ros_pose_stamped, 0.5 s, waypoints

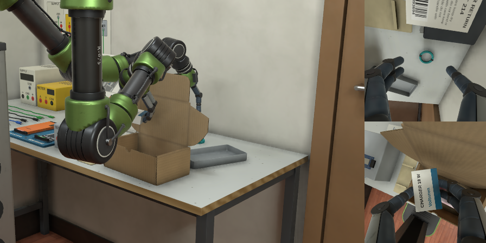R 398 0 166, 34 32 -88, 49 -86 -13, 42, tips 0 -27 144, 12 31 146, -12 32 146. L 735 90 113, 2 -15 -99, 99 12 0, 85, tips 0 51 146, 12 -50 147, -12 -50 147. Base. Camera -547 -1088 494, 71 67 -24, 69 -72 3
right_pose: {position: {x: 0.3985, y: -0.0002, z: 0.1662}, orientation: {x: -0.943, y: -0.231, z: -0.208, w: 0.121}}
right_gripper: {position: 0.0416}
right_thumb: {thumb_x: 0.0000, thumb_y: -0.0272, thumb_z: 0.1439}
right_index: {index_x: 0.0115, index_y: 0.0310, index_z: 0.1464}
right_middle: {middle_x: -0.0115, middle_y: 0.0321, middle_z: 0.1457}
left_pose: {position: {x: 0.7348, y: 0.0896, z: 0.1134}, orientation: {x: 0.661, y: 0.747, z: -0.051, w: 0.056}}
left_gripper: {position: 0.0846}
left_thumb: {thumb_x: 0.0000, thumb_y: 0.0515, thumb_z: 0.1455}
left_index: {index_x: 0.0115, index_y: -0.0499, index_z: 0.1468}
left_middle: {middle_x: -0.0115, middle_y: -0.0505, middle_z: 0.1467}
base: {forward: 0.0000, left: 0.0000, turn_left: 0.000}

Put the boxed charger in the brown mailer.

right_pose: {position: {x: 0.4073, y: 0.0009, z: 0.0976}, orientation: {x: -0.935, y: -0.262, z: -0.230, w: 0.063}}
right_gripper: {position: 0.0270}
right_thumb: {thumb_x: 0.0000, thumb_y: 0.0000, thumb_z: 0.1338}
right_index: {index_x: 0.0115, index_y: 0.0001, index_z: 0.1355}
right_middle: {middle_x: -0.0115, middle_y: 0.0145, middle_z: 0.1418}
left_pose: {position: {x: 0.7349, y: 0.0894, z: 0.1133}, orientation: {x: 0.661, y: 0.747, z: -0.051, w: 0.056}}
left_gripper: {position: 0.0851}
left_thumb: {thumb_x: 0.0000, thumb_y: 0.0520, thumb_z: 0.1455}
left_index: {index_x: 0.0115, index_y: -0.0507, index_z: 0.1467}
left_middle: {middle_x: -0.0115, middle_y: -0.0504, middle_z: 0.1465}
base: {forward: 0.0001, left: 0.0000, turn_left: 0.000}
